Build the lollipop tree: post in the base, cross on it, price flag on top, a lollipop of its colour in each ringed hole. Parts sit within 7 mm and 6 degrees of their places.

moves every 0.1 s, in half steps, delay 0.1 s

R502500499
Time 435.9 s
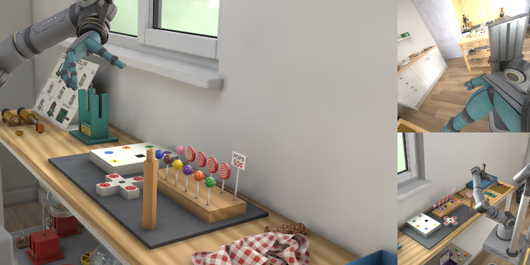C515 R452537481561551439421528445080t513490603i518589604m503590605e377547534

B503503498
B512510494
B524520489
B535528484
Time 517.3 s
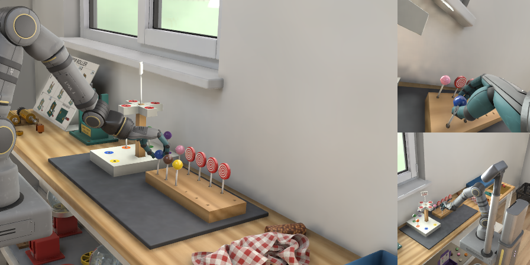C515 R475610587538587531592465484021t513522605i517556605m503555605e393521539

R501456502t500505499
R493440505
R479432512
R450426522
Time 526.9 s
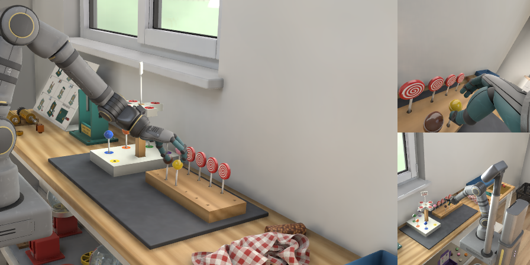C515 R488606567543587525581475447041t513512604i518565605m504566605e395521537

R507516502
hold
hold
Rt500505500i500495500m500495500
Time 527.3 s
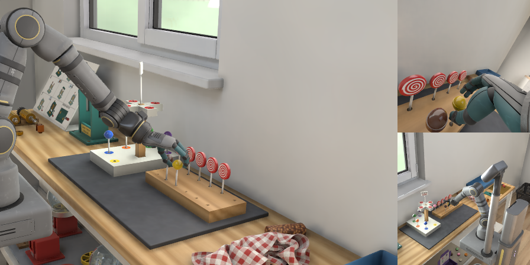C515 R489610567543587525581475447041t513512604i518565605m504566605e396522541

hold
Rt500505500
Rt500504500i500496500m500495500
Rt500504500i500496500
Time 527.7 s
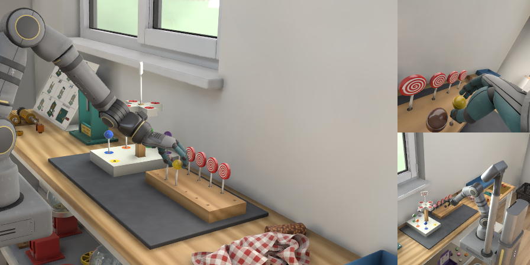C515 R489610567543587525581475447032t513516604i518561605m504562605e396523541

Ri500496500m500496500
Rt500504500i500496500m500496500
Rt500504500i500496500m500496500
Rt500501500i500496500m500495500
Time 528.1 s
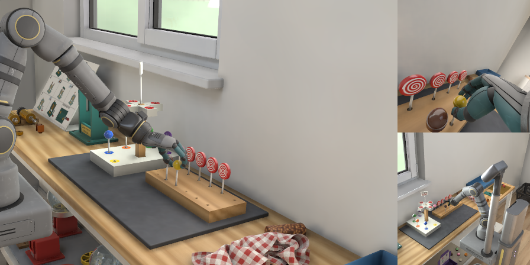C515 R489610567543587525581475447023t513520604i518556605m504557605e396523541

Rt500501500i500499500m499500500
Rt500506498i500498499m500499499
Rt501508498
R502490499t500508498i500496499m500497499
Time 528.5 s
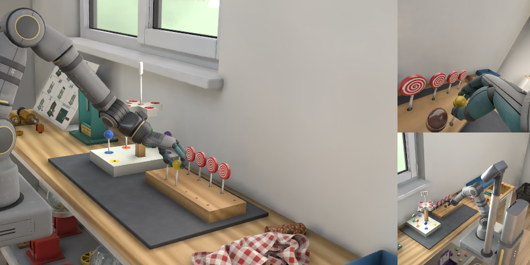C515 R489610567543587525581475447022t513521604i518555605m503556605e396523541

R503470501
R502448499t500506499
R501430497
R492422496
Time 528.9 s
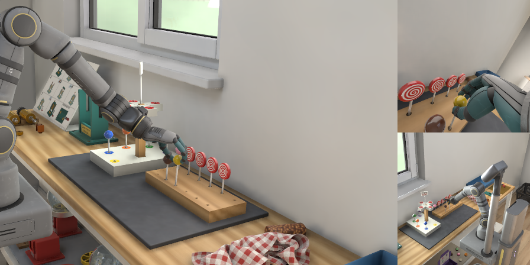C515 R489605567543587525581475447021t512522604i518555605m503556605e395521539

R476418498
R452424509501498502500
R429438527500492500500
R413456548502486499500
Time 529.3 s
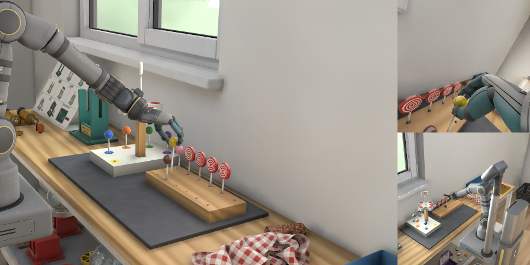C515 R485592567543587525581475448021t512521604i518555605m503556605e389518529

R403476567502480499500
R399492581502476499500
R399506587502474499500
R403516592501472497500
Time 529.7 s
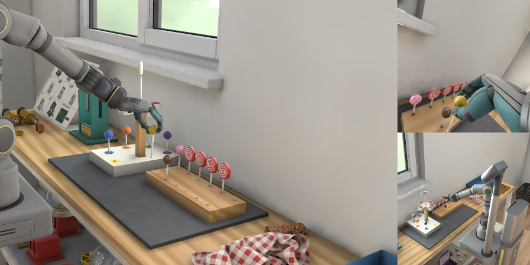C515 R469588578540586530586475457021t512521604i518555605m503556605e384517521

R406524593503470497500
R409528596503470497500
R412534597504470499500
R415536596504472499500
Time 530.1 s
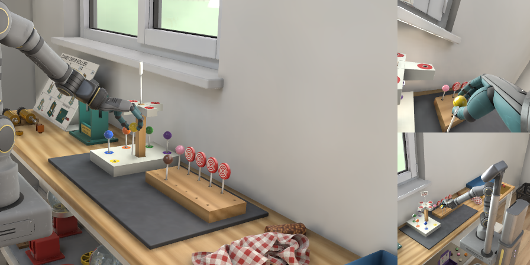C515 R454592593537585537592473470021t512521604i518555605m503556605e383517522

R423538589502476499500
R437538573502480499500
R455536552
R475528530
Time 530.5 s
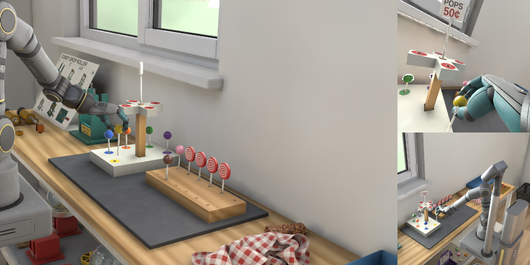C515 R442598607532584543595473482021t512521604i518555605m503556605e383518530

R488518515
R498508505501498502500
hold
R502500499
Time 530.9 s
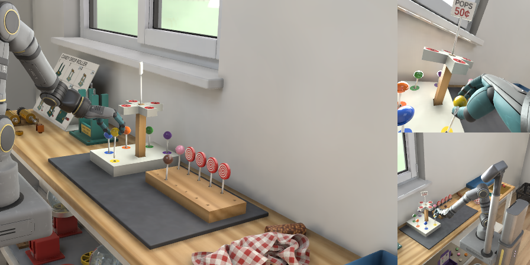C515 R439601610531584544595473484021t512521604i518555605m503556605e384519534

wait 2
R500502500499500496500
R500506500498500494500
R499508503497500492500
R499510503496500495500
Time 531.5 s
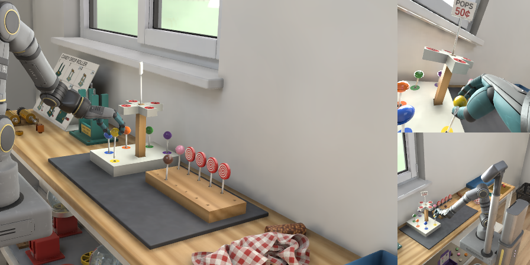C515 R439601610532584543595472484021t512521604i518555605m503556605e384519535

R500512500497500497500
R500514500
R502518499499500498500
R502524499
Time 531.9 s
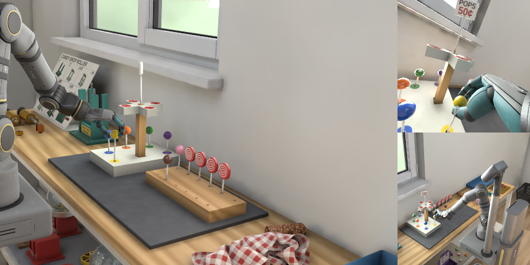C515 R439603611534584542594469485021t512521604i518555605m503556605e384519537

R502530499
R502532499t502507499i499496499m501497499
R502524499
hold
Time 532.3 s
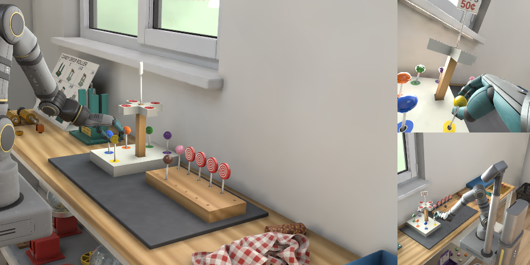C515 R439607611535584542594469485021t513521604i518555605m503556605e384520541

hold
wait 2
Rt500503500i500498500m500499500
Rt499500500i500499500m500499500
Rt500499500i500501500m500501500
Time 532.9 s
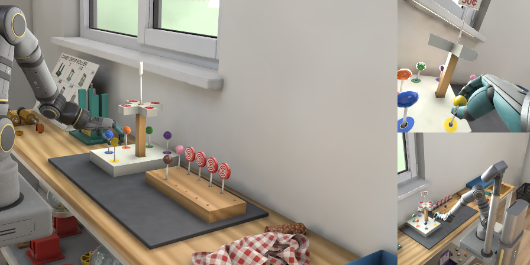C515 R439609611535584542594469485021t514521605i517555605m504556605e385521542

Rt500499500i500502500m500502500
Rt500498500i500503500m500503500
Rt500497500i500503500m500503500
Rt500494500i500507500m500507500
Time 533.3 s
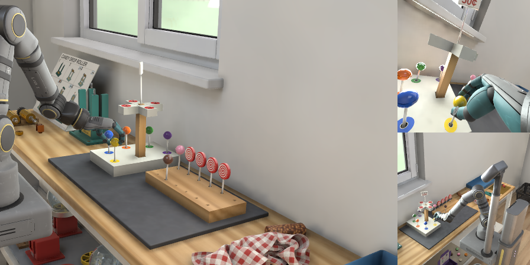C515 R439609611535584542594469485025t513520605i517557605m504558605e385521542

Ri500507500
Rm500505500
Rt499498500
hold
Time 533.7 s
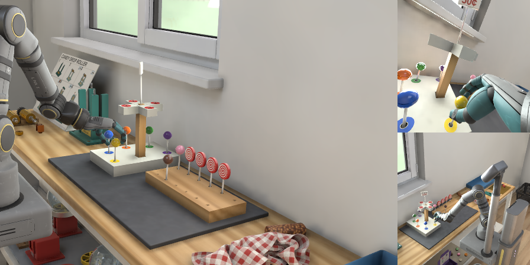C515 R439609611535584542594469485038t513514605i517565605m504565605e385521542

hold
Re492500503
Re485500505
Re477502506
Re473502508
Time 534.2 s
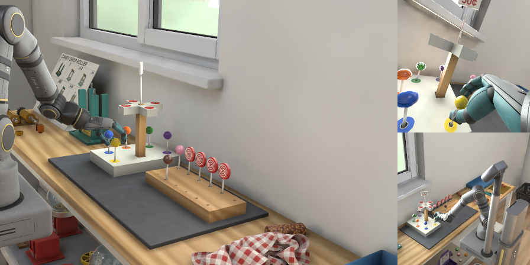C515 R439609611535584542594469485039t513513605i517565605m504565605e384521542

Re473502508
Re471504508
Rt500503500i500498500m500498500e470504506
R494482496t500504500m500499500
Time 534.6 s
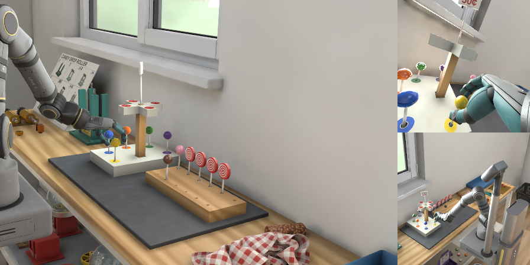C515 R439609611534584542594469485039t513513605i517565605m504565605e379521543

R488462489t500508499i500495500m500498500
R495448480t500501500i500499500m500499500
R512446474i500499500m500498500
R547448466501498502500t500498500
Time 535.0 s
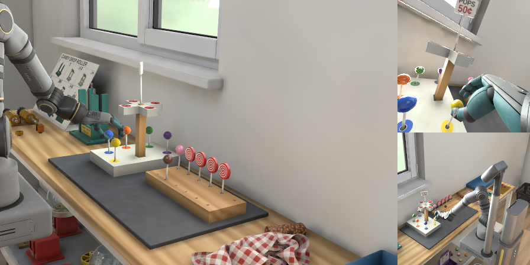C515 R438603609535584542594469485031t513518604i517562605m504563605e378520539

R582450456501496504500
R613454447503492509500
R630462441505486515500
R637470438505482520500
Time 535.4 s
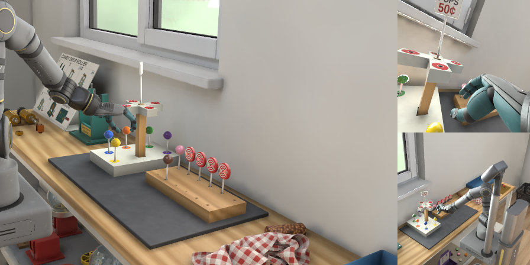C515 R450596602531585544595472487032t513517604i517562605m504562605e384517528

R639478438506478523500
R624486443506480521500
R605490454507482514500e504506552
R584490462507486513500e503508567
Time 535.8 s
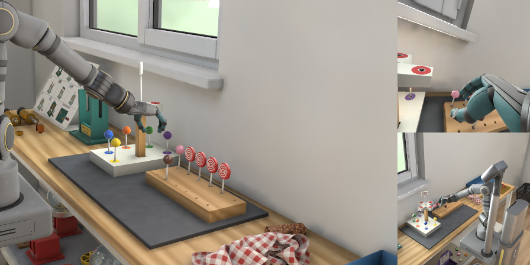C515 R471593593515586548599485497032t513517604i517562605m504562605e387517525

R571492468506486511500e507512572
R581498460503486516500e529522581
R603506449505482520500e564542596
R621518440506480521500
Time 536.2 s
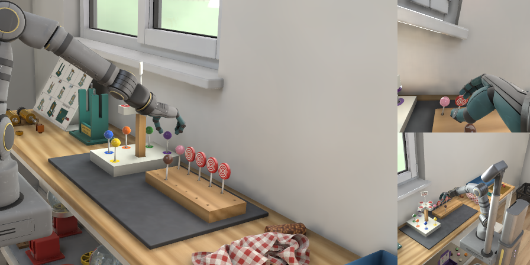C515 R483592587505585552599491505032t513517604i517562605m504562605e388519536

R626530436506478521500
R611540443507482519500
R586546455505486515500
R555538470
